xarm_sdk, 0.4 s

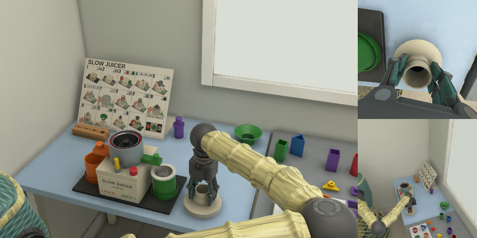R 613 -355 50, -1 0 -100, -18 -98 0, 55. Base. Camera -293 -594 926, 80 28 -53, 32 -95 -1
arm.set_servo_cartesian([612.9, -355.3, 50.0, -180.0, 0.3, -10.3])
arm.set_gripper_position(419)
base.move(0.0, 0.0, 0.0)

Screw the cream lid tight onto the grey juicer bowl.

arm.set_servo_cartesian([614.2, -347.4, 133.3, -180.0, 0.2, -10.3])
arm.set_gripper_position(344)
